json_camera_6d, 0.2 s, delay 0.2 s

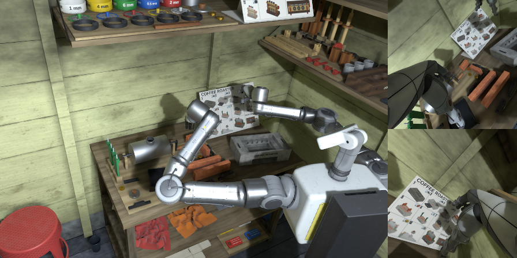R 288 -165 1807, -4 48 87, -22 -86 46, 104, tips 9 -10 133, 25 112 135, 6 113 135, -11 113 131. L 1 26 1493, -7 82 57, 16 58 -80, 104, tips 9 10 133, 25 -112 135, 7 -113 135, -11 -113 131. Base. Camera 1202, 7 -81 -58
{"right": {"position": [0.288, -0.165, 1.807], "rotation": [-0.975, 0.171, -0.139, -0.217, -0.858, 0.465], "gripper": 0.104, "thumb": [0.009, -0.010, 0.133], "index": [0.025, 0.112, 0.135], "middle": [0.006, 0.113, 0.135], "ring": [-0.011, 0.113, 0.131]}, "left": {"position": [0.001, 0.026, 1.493], "rotation": [0.985, -0.038, 0.166, 0.157, 0.577, -0.802], "gripper": 0.104, "thumb": [0.009, 0.010, 0.133], "index": [0.025, -0.112, 0.135], "middle": [0.007, -0.113, 0.135], "ring": [-0.011, -0.113, 0.131]}, "base": [0.000, 0.000, 0.000]}

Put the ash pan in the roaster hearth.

{"right": {"position": [0.298, -0.124, 1.809], "rotation": [-0.996, -0.088, 0.022, 0.082, -0.775, 0.626], "gripper": 0.104, "thumb": [0.009, -0.010, 0.133], "index": [0.025, 0.112, 0.135], "middle": [0.007, 0.113, 0.135], "ring": [-0.011, 0.113, 0.131]}, "left": {"position": [0.001, 0.026, 1.493], "rotation": [0.985, -0.037, 0.167, 0.157, 0.578, -0.801], "gripper": 0.104, "thumb": [0.009, 0.010, 0.133], "index": [0.025, -0.112, 0.135], "middle": [0.007, -0.113, 0.135], "ring": [-0.011, -0.113, 0.131]}, "base": [0.000, 0.000, 0.000]}
